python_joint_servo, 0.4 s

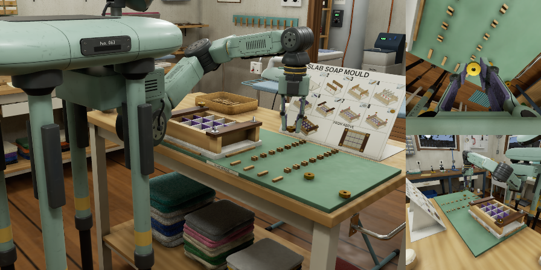R joints -17 114 71 105 62 100 -121, 548 -291 998, 1 -1 -100, 43 -90 1, 27. Torso joints 585. Base. Camera -531 -917 1354, 71 64 -31, 67 -74 1
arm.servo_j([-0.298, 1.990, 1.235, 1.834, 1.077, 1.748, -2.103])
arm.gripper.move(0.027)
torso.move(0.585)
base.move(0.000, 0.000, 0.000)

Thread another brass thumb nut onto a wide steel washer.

arm.servo_j([-0.595, 2.015, 1.238, 1.858, 1.044, 1.729, -2.371])
arm.gripper.move(0.017)
